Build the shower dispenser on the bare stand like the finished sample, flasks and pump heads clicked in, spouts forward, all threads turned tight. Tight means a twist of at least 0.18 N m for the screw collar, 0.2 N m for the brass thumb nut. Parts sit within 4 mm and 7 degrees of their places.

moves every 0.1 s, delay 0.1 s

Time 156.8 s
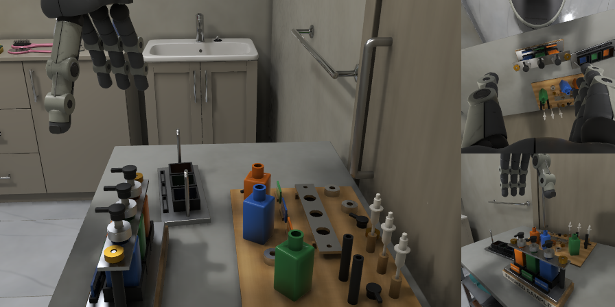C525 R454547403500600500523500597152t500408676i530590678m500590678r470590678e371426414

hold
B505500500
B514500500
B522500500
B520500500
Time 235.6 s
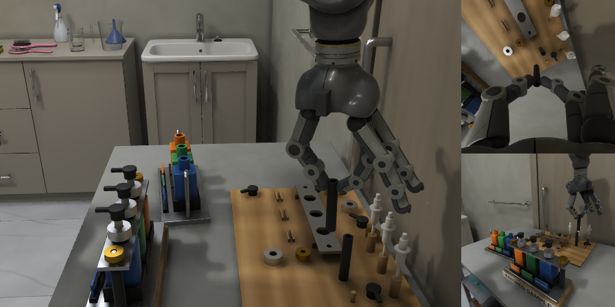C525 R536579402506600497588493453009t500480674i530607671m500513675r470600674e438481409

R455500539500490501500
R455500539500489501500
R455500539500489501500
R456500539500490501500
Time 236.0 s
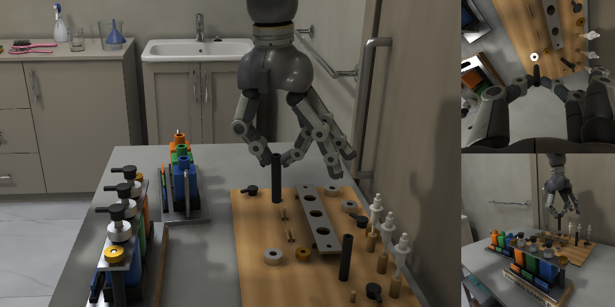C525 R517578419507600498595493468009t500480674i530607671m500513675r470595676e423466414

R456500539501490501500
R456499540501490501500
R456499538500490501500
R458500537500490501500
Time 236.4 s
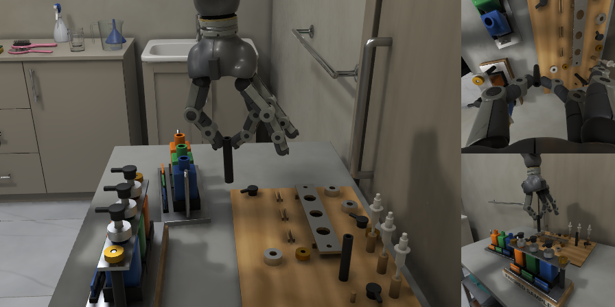C525 R497578437507600499598493483009t500480674i530607671m500513675r470595676e410458419

R464500531500491501500
R472500524500493501500
R483500515
R493500507
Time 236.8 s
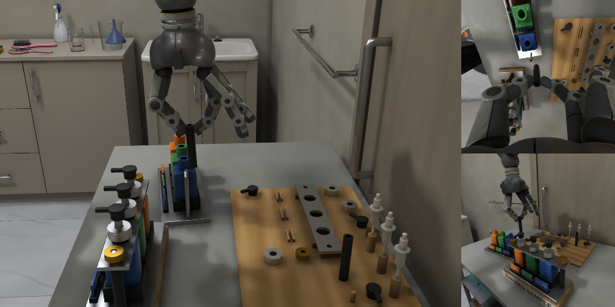C525 R481578451507600499600493497009t500480674i530607671m500513675r470595676e400453422

R498500502501499501500
R499500501
hold
hold
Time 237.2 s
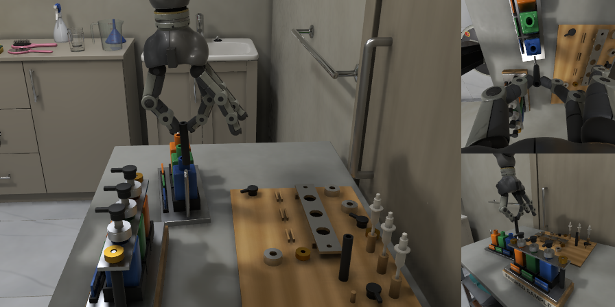C525 R479577453506600500600494498009t500480674i530607671m500513675r470595676e399453422

hold
hold
hold
R501505501498500501500
R502509502497500503500
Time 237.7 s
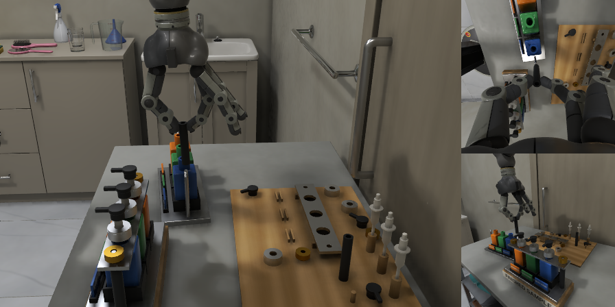C525 R479578453506600500600494498009t500480674i530607671m500513675r470595676e399453422

R502510502
R500508501499500501500
R498505499
R500503500
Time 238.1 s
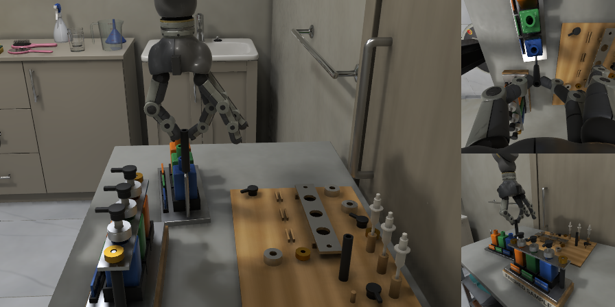C525 R479582454503600497600497499009t500480674i530607671m500513675r470595676e404455424

hold
R500500500
hold
hold
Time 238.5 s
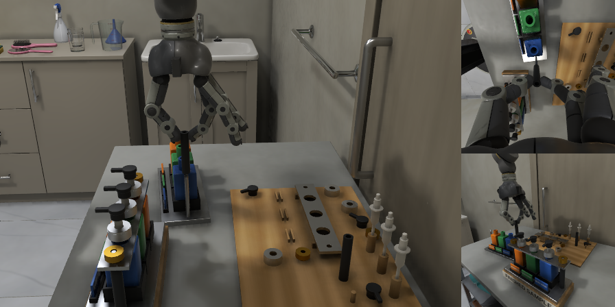C525 R480582454503600497600497499009t500480674i530607671m500513675r470595676e404455424

R500510500
R500522500e513506499
R500535500
R501542499
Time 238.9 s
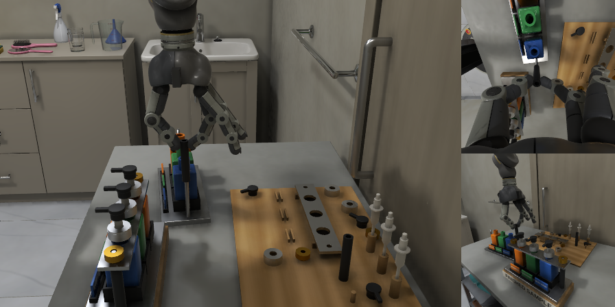C525 R480589454503600497600497499009t500480674i530607671m500513675r470595676e407456424

R500541500
R500535500
R499522500
R499511500
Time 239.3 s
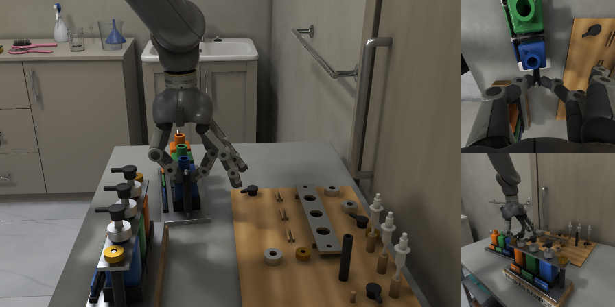C525 R480606454502600497600497499009t500480674i530607671m500513675r470595676e418463426

hold
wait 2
Rt500505498m500492497
Rt500501500i500501500m500499500
Rt500498500m500501500
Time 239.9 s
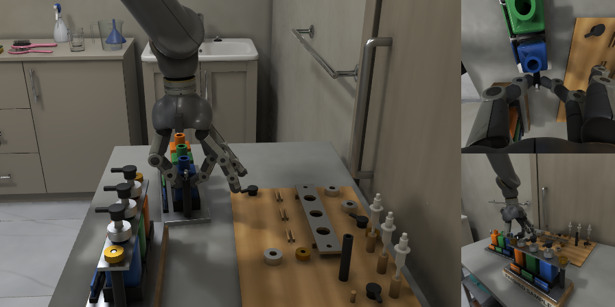C525 R479607454503600497600497499010t500480674i530607671m500513675r470595676e419464426

Rt500497500m500502500
Rt500496500m500503500
Rt500493500i500505497m500509501r500508496
Ri500511492m500510502r500519490
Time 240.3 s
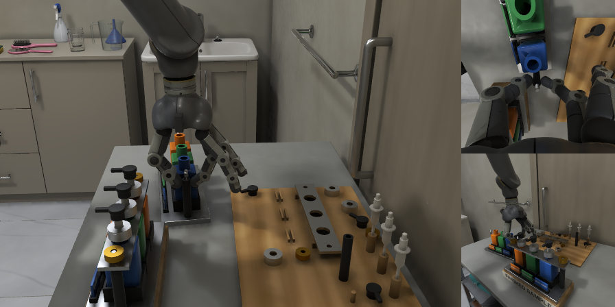C525 R479607454503600497600497499015t500477675i530607670m500515676r470595676e419464426

Rt500495501i500512491m500509502r500520488
Ri500507495m500506501r500518488
Ri500505496r500513490
Ri500505495r500509493
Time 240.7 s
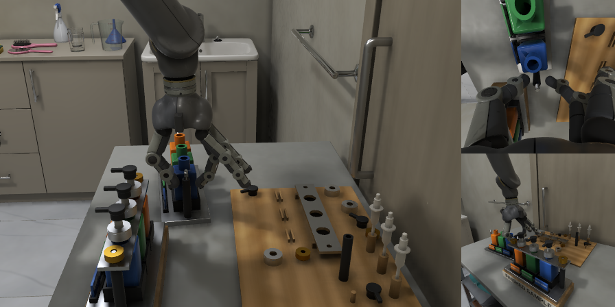C525 R479607454503600497600497499031t500471675i530617663m500525678r470615665e419464426

Ri500506495r500505496
R500498500
R500497500r500501499
R500494500i500501499
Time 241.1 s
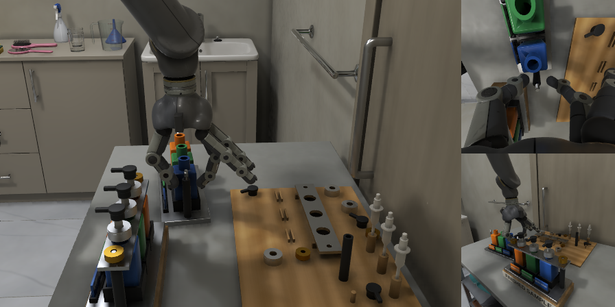C525 R480607454503600497600497499034t500470676i530624658m500527678r470624657e419464426

R500489500
R501481499500501500500
R504470497500503500500
R513469491500507500500
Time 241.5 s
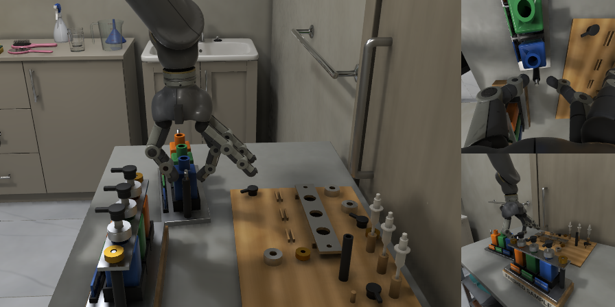C525 R480602454503600497600497498034t500470676i530624657m500527678r470624657e416462426

R525478482500513500500
R537489474500519500500
R544496469501523500500
R546499467501524499500
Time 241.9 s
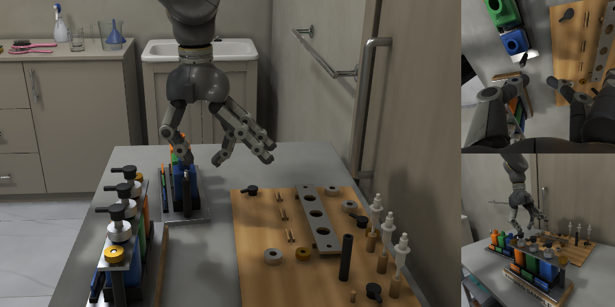C525 R490592446503600497598496479034t500470676i530625657m500527678r470624657e415461423

R547500466500525499500
R548500466500525499500
R548501466500525498500
R548500466499525498500
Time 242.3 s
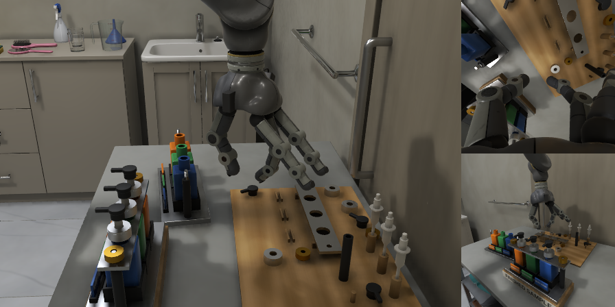C525 R511591432502600497583496444034t500470676i530625657m500527678r470624657e427470421

R547500466499525498500
R547500467500525498500
R546501467500524498500
R541504471500521499500
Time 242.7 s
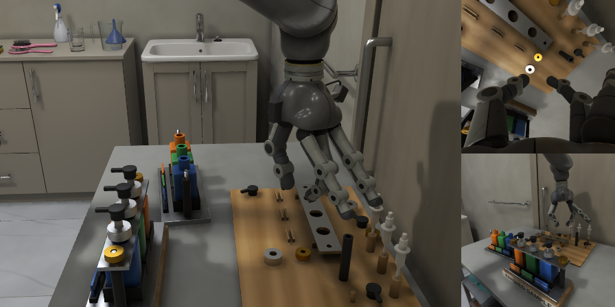C525 R532592416502600495555495416034t500470676i530625657m500527678r470624657e440483419

R534511477499517499500
R524517484499512498500
R513519492500506498500
R505514496500502499500
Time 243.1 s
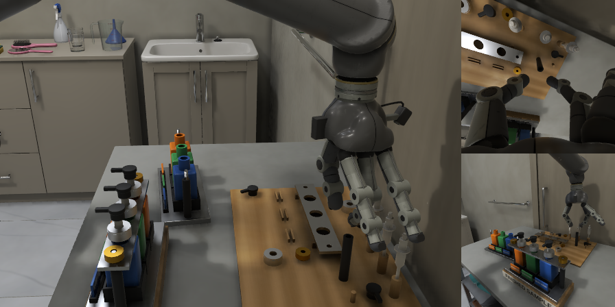C525 R547596406501600494530494405034t500470676i530625657m500527678r470624657e451501416

R501508499
R500504500
R500501501500500499500
hold
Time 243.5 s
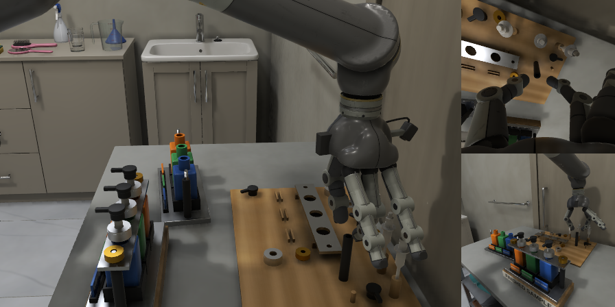C525 R548601405501600494528494404034t500470676i530625657m500527678r470624657e452504416

hold
hold
hold
R500509499t500505500m500496500
R500519499
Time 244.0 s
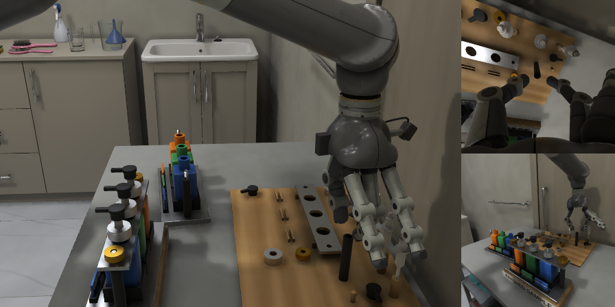C525 R548601405502600494528494404034t500470676i530625657m500527678r470624657e452504416

R500519500
R500513500t500505500m500496500
Rt500505500m500496500
hold
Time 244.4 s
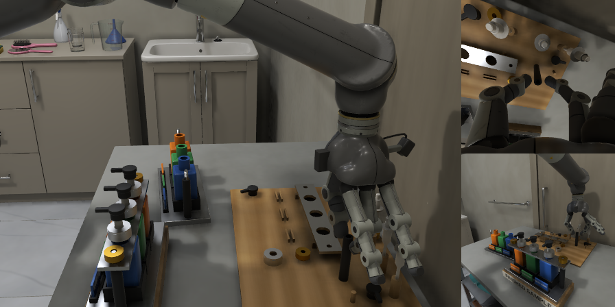C525 R548608405502600494528494404025t500475676i530625657m500523678r470624657e453507416

Rt500505500m500496500
R499500500t500505500m500496500
hold
R500499500t500505500m500496500
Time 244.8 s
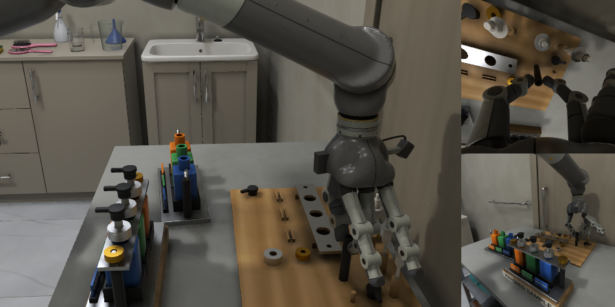C525 R548608405502600494528494404015t500481676i530625657m500519678r470624657e453507416

R500493500t500502499i500499501m500496499
R500484500t500507497i500495504m500488495r500494505
R499468500t500512494i500493506m500480491r500493506
R497455502500499500500t500513494i500493506m500480491r500493506
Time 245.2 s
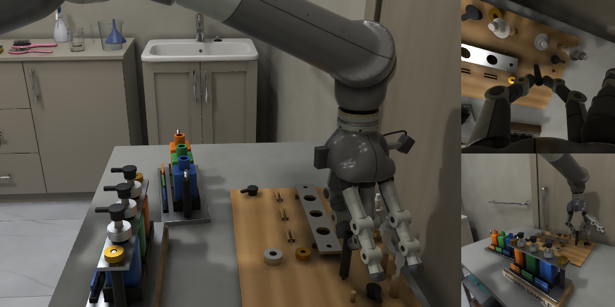C525 R548605405502600494528494404011t500483676i530623658m500517678r470623658e453505416

R491449512500496500500t500513495i500492506m500480492r500492506
R483451524500492501500i500492506r500492506e480464507
R473460536499487501500i500492506r500492506
R466473544499484501500i500492505r500492505
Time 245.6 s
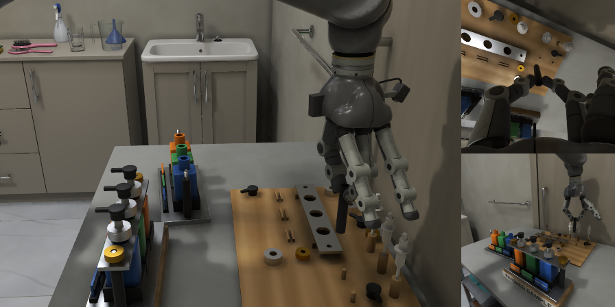C525 R544584410503600495534494406009t500484675i530614666m500516677r470614666e446492418

R462486549500483501500i500492505m500480491r500492505
R462495550500482501500
R462500550500482501500i500493504r500493504
R462500550500483501500
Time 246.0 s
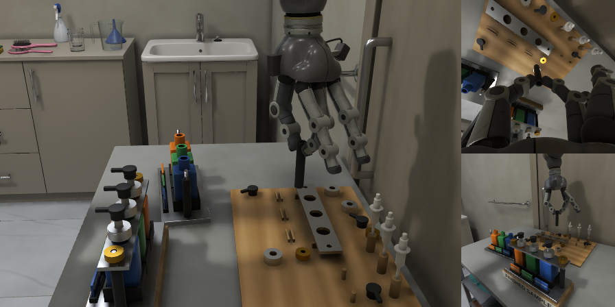C525 R528577431504600494557493418009t500484675i530605671m500516677r470605672e433475425

R462500550500483501500
R462500550501482501500i500497501r500497501
R462500549501482500500
R462499549500483500500i500497501r500498501
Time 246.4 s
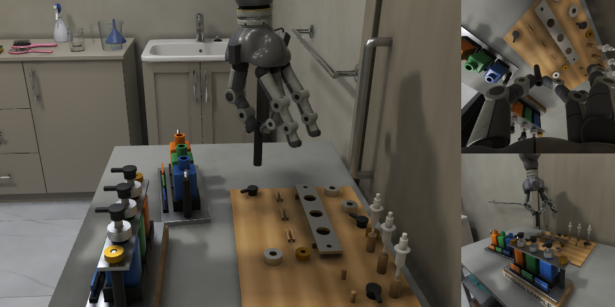C525 R512577453505600496577494437009t500484675i530600674m500516677r470599675e422467430

R462499549500483501500i500496501r500496501
R463500549500483501500
R462500549500483501500
R462499549500482500500
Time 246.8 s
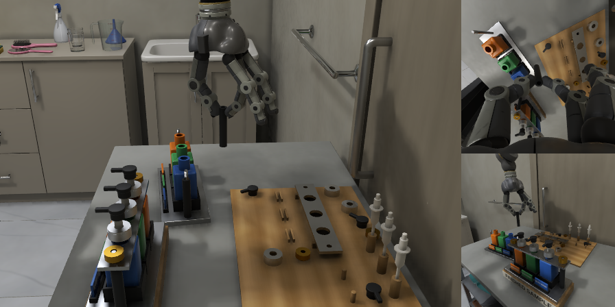C525 R495577475506600497591493460009t500484675i530595676m500516677r470595676e414462436

R462500549500482500500
R464500548501483501500
R469500542501486501500
R475500533500489501500
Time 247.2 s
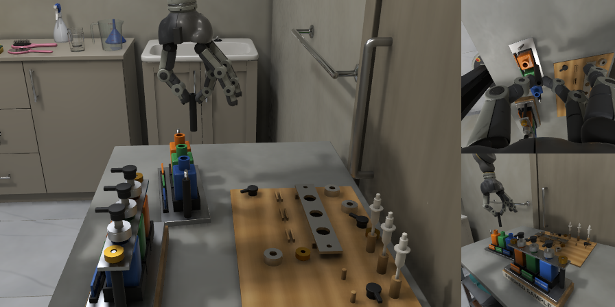C525 R478577497506600499599494486009t500484675i530594676m500516677r470594676e408460441

R483501521500492500500
R492502510501496500500
R497501503
R500501500
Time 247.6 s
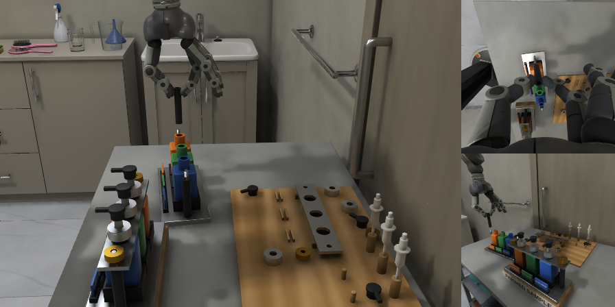C525 R471577508506600500600494498009t500484675i530594676m500516677r470594676e407461444

hold
R500500500
hold
hold
hold
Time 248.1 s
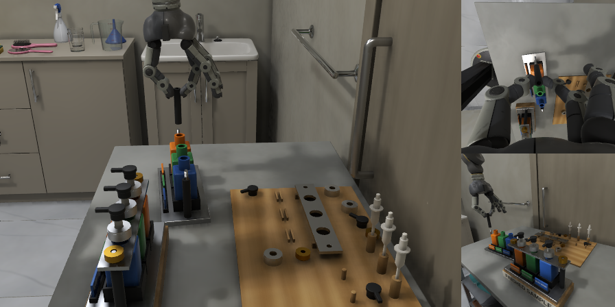C525 R470578508506600500600494498009t500484675i530594676m500516677r470594676e407461444

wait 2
R499504500499500499500
R498509500
R498510500
R499508499
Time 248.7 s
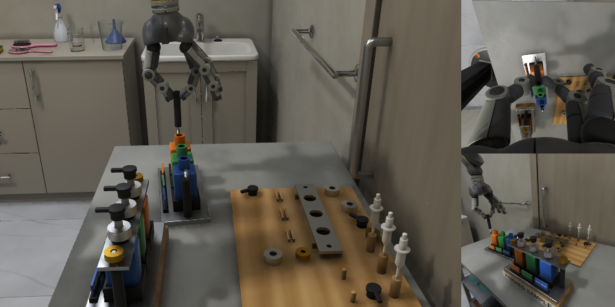C525 R470580508507600499600493498009t500484675i530594676m500516677r470594676e407461445

R500506499
R500503500
R500501500
hold
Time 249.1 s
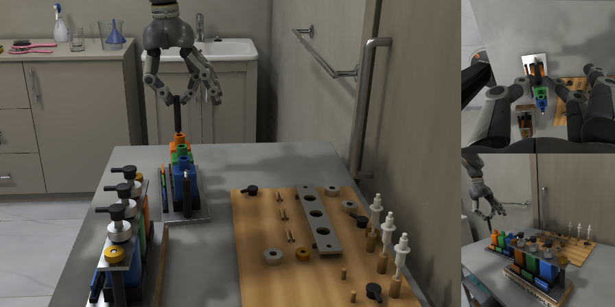C525 R470582508507600499600493498009t500484675i530594676m500516677r470594676e408462446

hold
R500510500
R500522500
R500535500
R500542500
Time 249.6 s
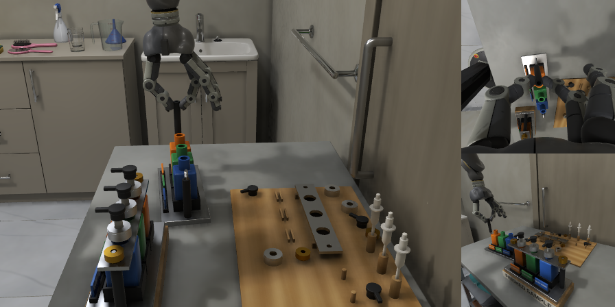C525 R470587508507600499600493498009t500484675i530594676m500516677r470594676e410463447

R499541499
R499534500
R500522500
R500511500
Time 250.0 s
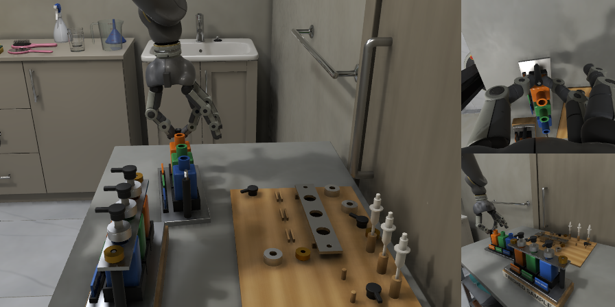C525 R470604508506600499600494498009t500484675i530594676m500516677r470594676e417470452

hold
R500500499
hold
hold
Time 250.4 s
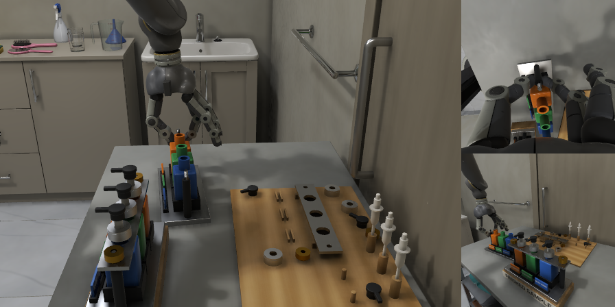C525 R470607508507600499600493498009t500484675i530594676m500516677r470594676e418471453

Rt500509496m500485494
Rt500503499m500495498
Rt500499500m500501500
Rt500498500m500502500
Rt500497500m500503500
Rt500496500m500503500
Rt500486500i500513493m500512500r500514493
Rt500479500i500517491m500520500r500520489
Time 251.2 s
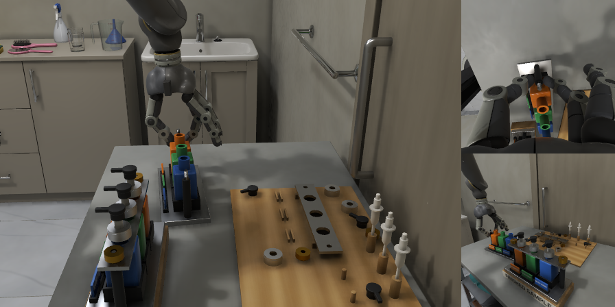C525 R470607508507600499600493498018t500480676i530595676m500520678r470594676e418471453

Rt500480500i500521488m500518500
Rt500486500i500515491r500517488
Ri500511492
Ri500509493r500509493
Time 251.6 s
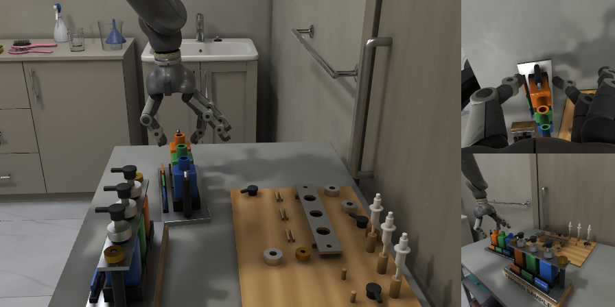C525 R470607508507600499600493498057t500460676i530617663m500539678r470617663e418471453

Rr500505496
hold
R500499500i500501499
R500497500r500501499
R500495500
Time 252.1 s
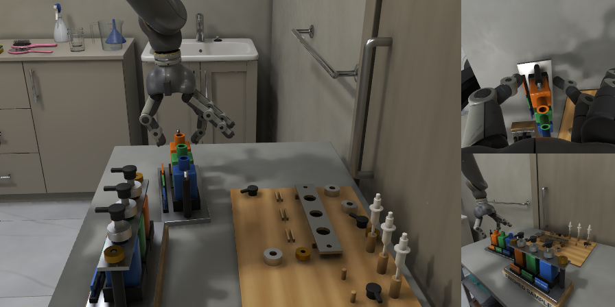C525 R470607508507600499600493498059t500458676i530625657m500540678r470624658e418471453

R500491499
R502485498i500502498
R510474492
R519465485
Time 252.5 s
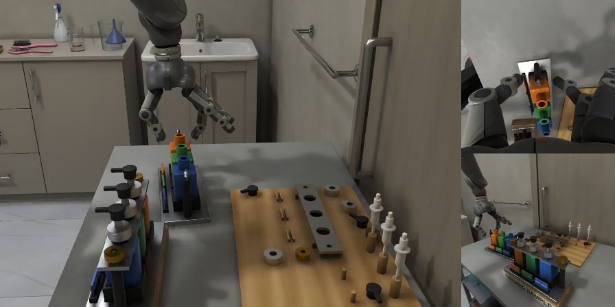C525 R470603507507600499600493498059t500458676i530623659m500540678r470624657e416469452

R531469475500499500500i500503497
R541480467500499501500
R547491464500499501500
R548498464500499501500
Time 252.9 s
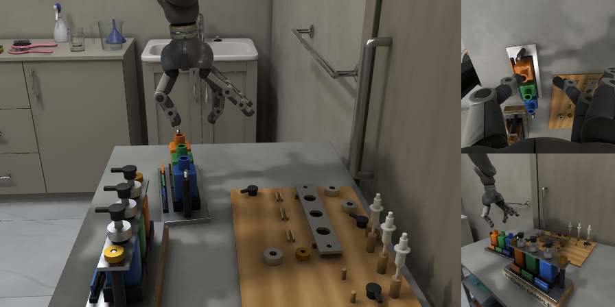C525 R483590497507600500600493499059t500458676i530622659m500540678r470624657e417466444

R547500463500499501500e525514483
R547500463500499500500e524515483
R547500463500499500500e523517485
R547501463500499500500
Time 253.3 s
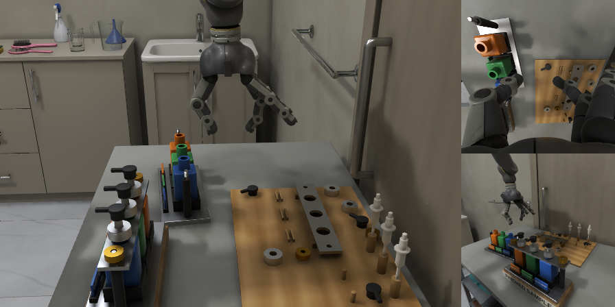C525 R504590481505600500600495501059t500458676i530622659m500540678r470624657e427472436

R547504463500499500500
R547510463500499500500
R546524464500499500500
R545538465500499500500
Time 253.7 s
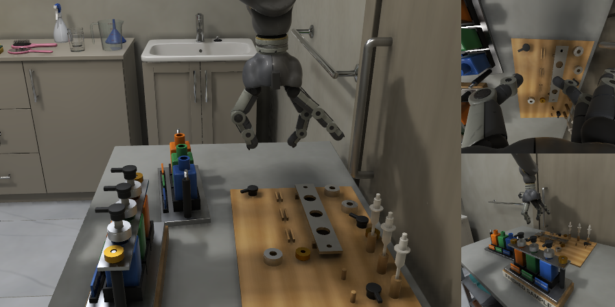C525 R525592464504600500600496503059t500458676i530622659m500540678r470624657e438483430

R538545470
R530543477500499499500
R518534487
R508525494500500499500
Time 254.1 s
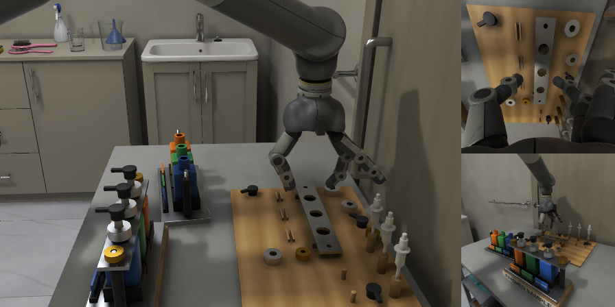C525 R542610451503600500600497504059t500458676i530622659m500540678r470624657e451503427

R502515499
R501507500
hold
hold
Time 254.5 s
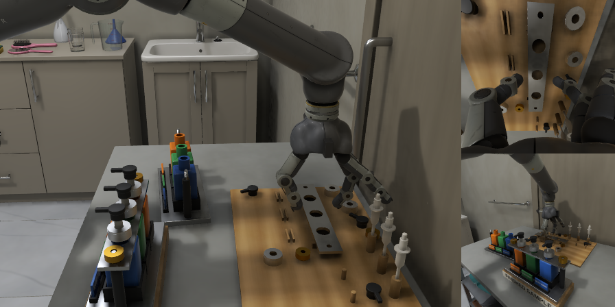C525 R544617449503600500600497504059t500458676i530622659m500540678r470624657e454510426

hold
hold
hold
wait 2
R499508500t500505500i500502498m500495500
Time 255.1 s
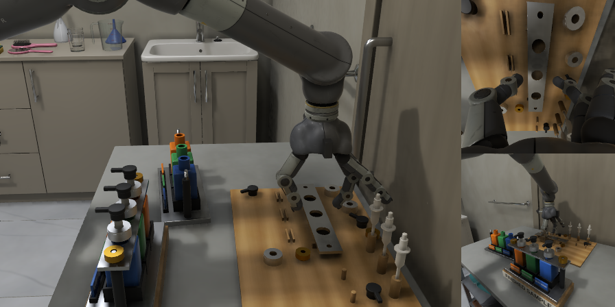C525 R544617449504600500600496504059t500458676i530622659m500540678r470624657e453509426

R499516500
R500516499t500505500
R501510499t500505500i500503497m500496500
R500504500t500505500m500496500
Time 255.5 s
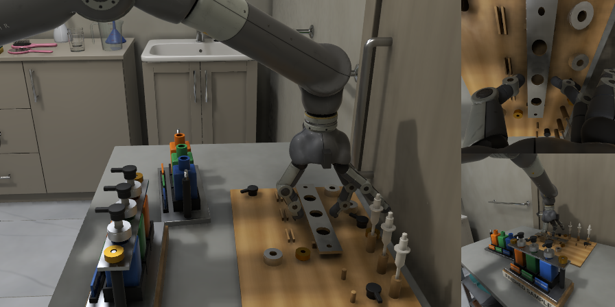C525 R544623449503600500600497504051t500462676i530621660m500536678r470624657e454512426

Rt500505500m500496500
Rt500505500m500496500
Rt500505500m500496500
Rt500499500m500496500
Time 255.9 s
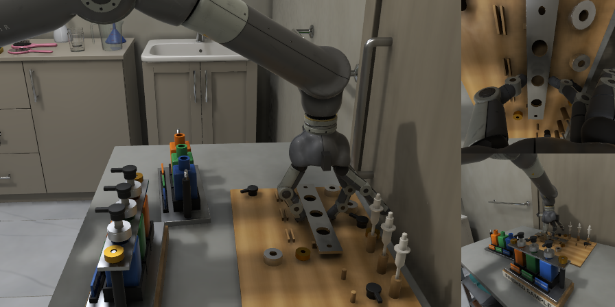C525 R544623449504600500600496504041t500467676i530621661m500531678r470624657e455513427

Rt500501500m500501500
R500497500t500505499i500503497m500494499r500498502
R499493500t500510497i500499501m500488496r500494505
R500487499t500513497i500495504m500482495r500493506
R500485499t500511497i500493506r500492506
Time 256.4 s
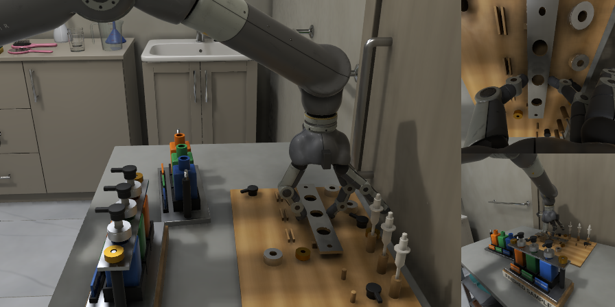C525 R544622449504600500600496504037t500469676i530620661m500529678r470623659e454512427

R500491500t500508498i500493505m500491498r500492506
Rt500507499i500494504m500494499r500492506
R500500500t500497503i500511490m500506505r500509493
Rt500499503m500505505
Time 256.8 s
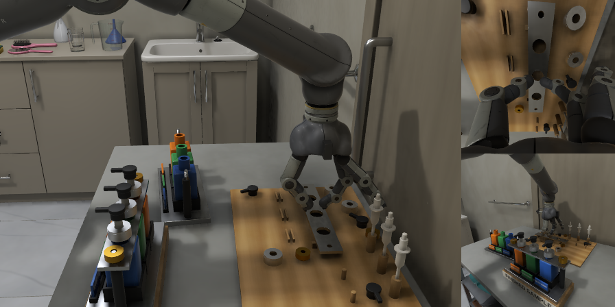C525 R544618449504600500600496504010t500480673i530609669m500513673r470613666e454510426

Rt500499503i500516487m500503504
Rt500503501m500497501
Rt500504500m500495500
Rt500505500m500495500r500501499
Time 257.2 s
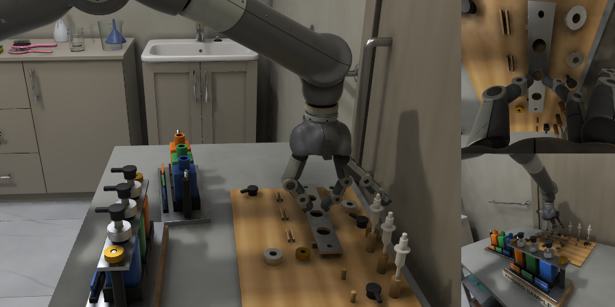C525 R544618449504600500600496504014t500479676i530620661m500517678r470624658e454510426

Rt500505500m500495500
Rt500505500m500495500
Rt500505500m500495500
Rt500493500i500505496m500510500
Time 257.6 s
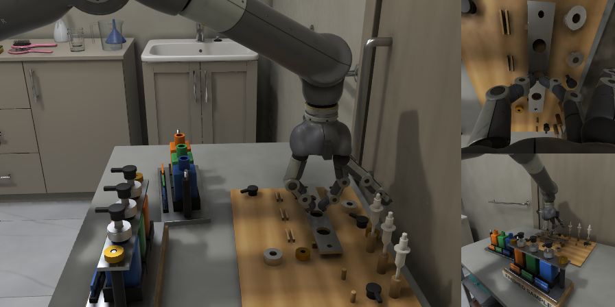C525 R544618449504600500600496504003t500485676i530621660m500511678r470625657e454510426

Rt500483500m500519500
Rt500477500m500525500
Ri500501499
hold
